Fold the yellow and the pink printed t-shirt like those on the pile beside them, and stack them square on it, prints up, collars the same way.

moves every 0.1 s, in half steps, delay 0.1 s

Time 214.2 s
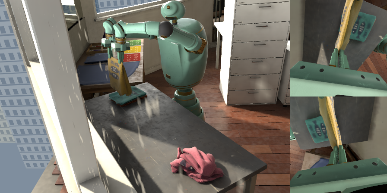C528 R432643657487599490421484441004e448618728 L452642630487599491580516558006e525589606

R460510487493500510500 L463512486493500510500
R463510486493500510500 L463510486493500510500
R464510485493500510500 L463508486494500508500
R462510485493500510500 L463510486493500507500
R465512487494500508500 L465510487493500510500
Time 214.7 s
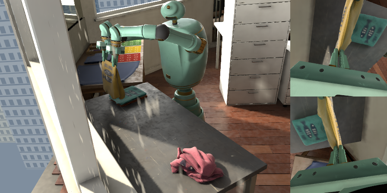C528 R422647653480597485422475442004e448624725 L441646626480597486578525558006e520594609

R480514493497500508500 L480514493
R497518498 L497518498
R503520502499500502500 L503522502
R505520503 L505522503
R508520506 L510520507
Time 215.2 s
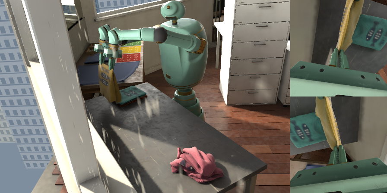C528 R417652651476596483423470443004e448629724 L436650624476596483577529557006e518597609

R515520510 L515518510
R518520513 L518518513
R518520516 L520520514e506494495
R520520517 L521520515
R524522517 L524520517
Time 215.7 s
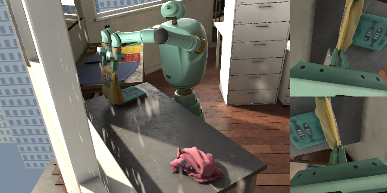C528 R420657654476595482423470444004e447633729 L440656627476596483577530557006e519598607

R526522519 L527520517
R526520519e498520520 L528522520
R525522520e498520520 L526522519
R526522519e497518522 L526522519
R528528520e497522525 L529526518
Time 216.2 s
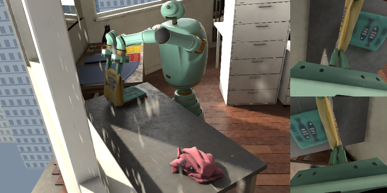C528 R427663658476595482423470444004e446638735 L446662632476595483577530557006e521597605

R529530521499500502500 L529530521499500502500
R528532522 L529530521
R528532522499500502500 L529530521497500500500
R527532521 L529532521497500500500
R528532520500500503500 L529532521499500502500
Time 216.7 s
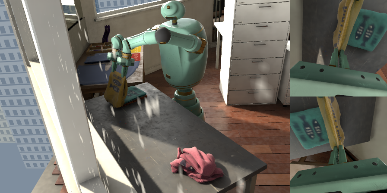C528 R434672664475595481423468444004e445645742 L454670637475595481576531556006e522597604

R529532521 L529532521498500503500
R529532521499500502500 L529532521
R528532522499500502500 L529532521499500502500
R525530520499500502500 L528528520
R516518512 L518518513
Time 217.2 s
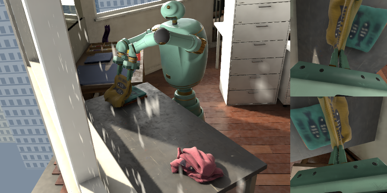C528 R442681669473594480424466444004e446650749 L461680643473594480576534556006e520598605

hold
hold
hold
R502498501
hold
hold
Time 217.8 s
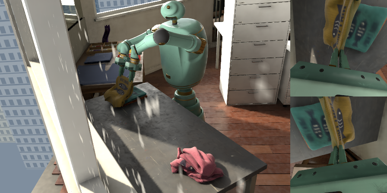C528 R444683671473594480424466445004e446652750 L463682644473594480576534556006e520598605

hold
R511500508499500502500 L511500508499500502500
R523502519 L524502517498500503500
R530504524498500503500e503508517 L531502522
R529504521 L529502521499500502500
R528504520500500503500 L528502520499500502500
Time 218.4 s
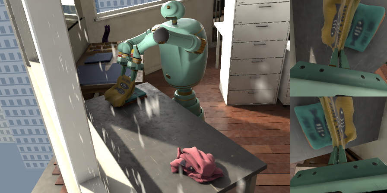C528 R448684674471593478425464445004e446653753 L467683647471593479575535555006e520597606

R527504521500500503500 L528504520498500503500
R527510521499500502500 L528510520
R526520519499500502500 L526518519497500500500
R523524516 L523522516
R521522515499500502500 L523522516499500502500
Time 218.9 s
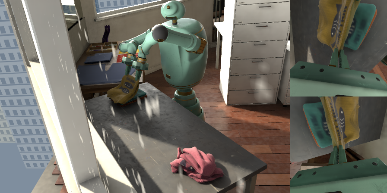C528 R455687679469592478425462445004e447654757 L474685652469593477575538555006e518595610

R523522516 L523522516
R522522518498500503500 L524522517498500503500
R522522518 L524522517
R523520516 L521520515499500502500
R515512510e508516506 L514512508
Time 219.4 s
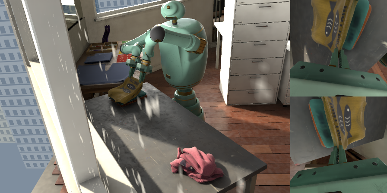C528 R461693683468592476426460446004e449658761 L481692657468592476574540554006e515597615

Re506510502
hold
R500498500499500502500
hold
hold
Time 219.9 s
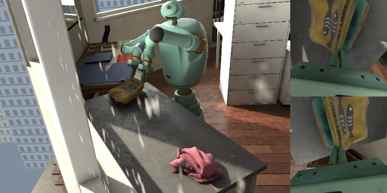C528 R463694685468591476426460446004e450661761 L482693658467591476574540554006e514597616

R507514505500500503500 L507512505499500502500
R511530508499500504500 L511528508498500503500
R513534509498500503500 L515534510498500503500
R513532509498500503500 L513532509498500503500
R510532507498500503500 L510532507498500503500
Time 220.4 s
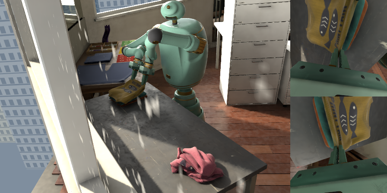C528 R464699686466591475427458447004e452664763 L484698659466591475573542554006e511601619

R507532505498500503500 L507530505497500505500
R502530504498500503500 L503528502
R503528502498500503500 L503528502498500503500
R502516501498500503500 L504518501
R502506501
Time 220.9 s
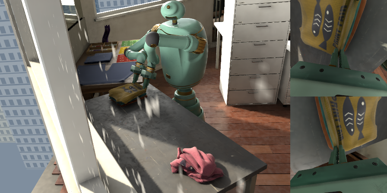C528 R466708687463589473428455447004e456670767 L485707660463589473572546553006e507607624

hold
L500500500
hold
hold
hold
R500498500500500500510 L502498501500500500505
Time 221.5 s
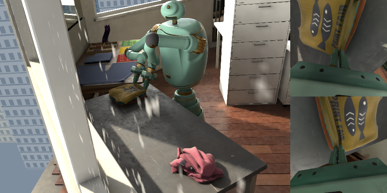C528 R466709687462589473428454448004e457671767 L486708660463589473571546553006e507608624

R502498501500500500519 L502498501500500500517
L502498501
R503498502500500500512 L502496501500500500511
L503496502
R502496501500500500511 L503498502500500500512
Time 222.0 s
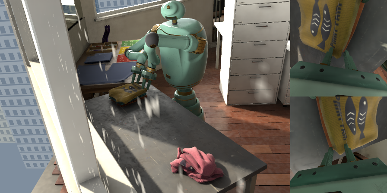C528 R466708687463589473428454448035e457671767 L486707661463589473572546553034e507607624

R502496501 L503498502
R503496502 L504496501
R508486503502500497500 L506486502502500497500
R511474505506500492500 L508474506505500493500
R510470507507500490500 L509470509507500490500
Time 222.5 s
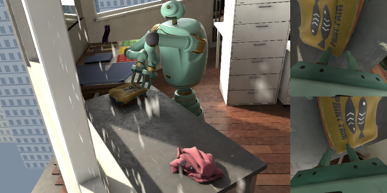C528 R467706688464590474428456447046e456670767 L487705661464590474572544553046e507606624

R511470508507500490500 L511470508507500490500
R511470508507500490500 L511470508507500490500
R507466507509500491500 L509468504507500490500
R489454502510500490500 L498454489508500489500
R471440496510500485500 L489438475509500487500
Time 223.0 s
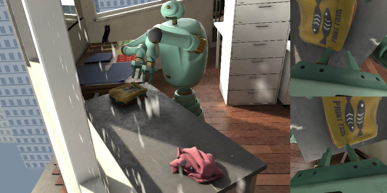C528 R469697690472594480424466444046e451662763 L489696663473594480576534556046e511600619

R463432493510500485500e475438490 L483432466510500485500
R463430493510500485500e479440488 L484432464510500485500
R465430495510500485500e481438492 L484432464510500485500
R466434496509500487500e486440492 L485436470509500487500
R480458498506500492500e493464493 L491460481506500492500
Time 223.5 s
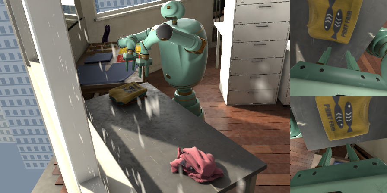C528 R459679688486598489420482442046e445645761 L485678653485598490580518558046e524592604

R493484500 L497486493
hold
hold
hold
hold
hold
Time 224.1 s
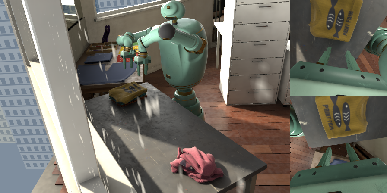C528 R457676688488599491420485442046e444641760 L484674652488599491580515558046e528591601

R501502498
hold
hold
hold
R492496484501504498503 L500510473509502504507
R482494467501508498505 L500520448517506507515
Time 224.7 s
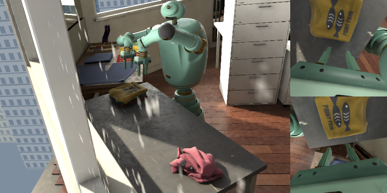C528 R457676688488599491420485442046e444641760 L484674652488599491580515558046e527591601

R478492455502508497500 L501524432520508509500
R478492455502508497500 L502524435522508511508
R477492459501508498500 L500522441522508511500
R477492459501510498504 L500522441520510509507
R477494459501510498500 L501522437520508509500
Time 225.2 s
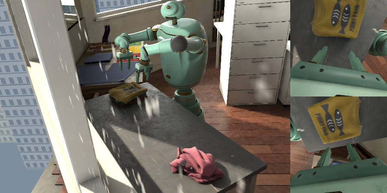C528 R452675678490599494416489448051e443639749 L484680636479597511583512555069e544606581

R477492459501508498511e505500459 L499524436522508511506
R478490465500504497500 L498534444523506509500
R478488472501502496511 L496544450523504506505
R474488474502500494500 L494550454523504506500
R475488473503500495511 L494550454524504507506
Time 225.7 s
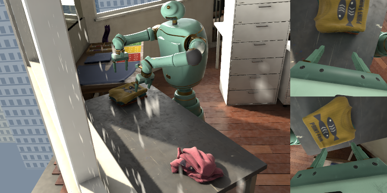C528 R445672668493600496412492453077e444637739 L483689620473591532585507551087e561622572

R477486474502500497500 L495552452524504507500
R477486474502500497511 L495550452523504506505
R476488475502500494500 L495550452523504506500
R477488477502500494500 L497546456521504508500
R486492485 L498528472513502506500
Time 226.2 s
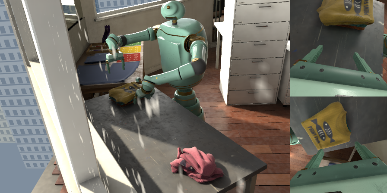C528 R438669660499600500412499452099e446634730 L481703607471580552587501549098e566636571

hold
hold
hold
hold
hold
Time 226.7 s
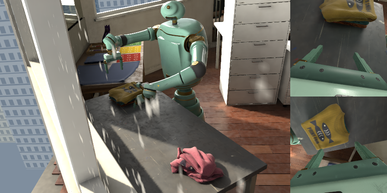C528 R436669659500600500412500452099e447633728 L481707603469576556588500548098e566640571

R513502492500500500503 L498474499486500492503
R524506483500500500504 L496448495472500485505e477442498
R529508479 L494434491467500481500e470430501
R529508479 L494434491467500481500e467434506
R528508478 L494436491467502481500e463436511
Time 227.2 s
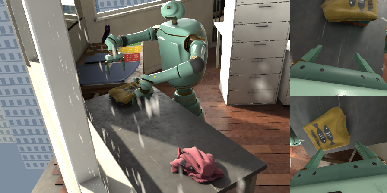C528 R440670655500600500412500452103e448633725 L480698602476587544588500548103e563630571

R528508478500500500505 L494434491467502481504
R529508479 L494432491465500480500
R528508481 L494432491465500480500
R527508480 L494432491467500481500
R527508480e511512481 L494434491468500482500
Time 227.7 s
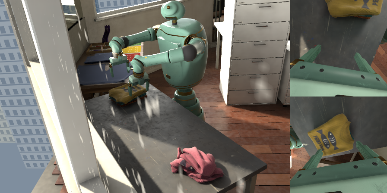C528 R448672649500600500412500452108e450634720 L479681599492599515588500548107e553613575

R518504488 L496456495478500489500
R507500497
hold
hold
hold
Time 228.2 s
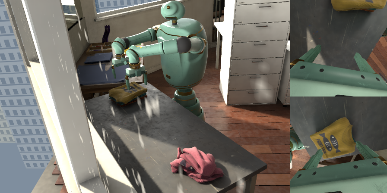C528 R451674647500600500412500452108e452635717 L478672598500600500588500548107e547605580

hold
L500500503
R499498502
hold
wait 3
B500504500
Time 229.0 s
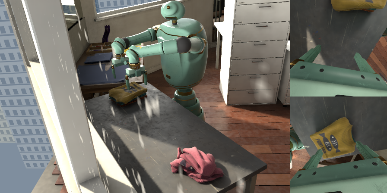C528 R451673647500600500412500452108e452635717 L478672598500600500588500548107e547605580

B500510500
B500515500
B500519500
B500524500
B500529500
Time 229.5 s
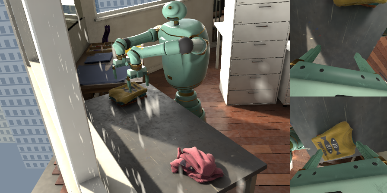C528 R454673641500600500412500452108e455635712 L480672593500600500588500548107e550605575

B500533500
B500538500
B500542500
B500545500
B500549500
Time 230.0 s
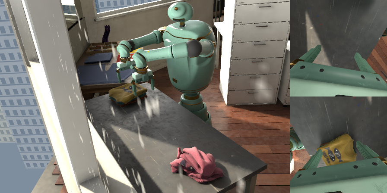C528 R463673625500600500412500452108e464635695 L489672577500600500588500548107e559605558

B500552500
B500555500
B500557501
B500559500
B500560500
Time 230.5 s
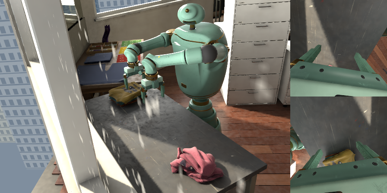C528 R477673600500600500412500452108e477635670 L503672551500600500588500548107e572605533

B500561500
B500562500
B500563500
B500563501
B500561501
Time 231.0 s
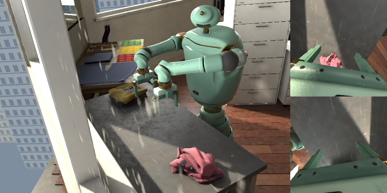C528 R493673571500600500412500452108e493635641 L519672522500600500588500548107e588605504

B500560500
B500560500
B500558500
B500555500
B500553500
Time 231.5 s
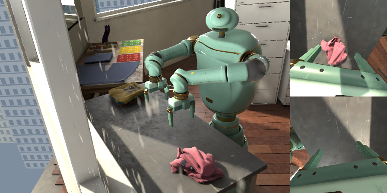C528 R509673542500600500412500452108e509635612 L535672493500600500588500548107e604605475

L499498504 B500550500
B500546500
B500543500
B500539500
B500535500
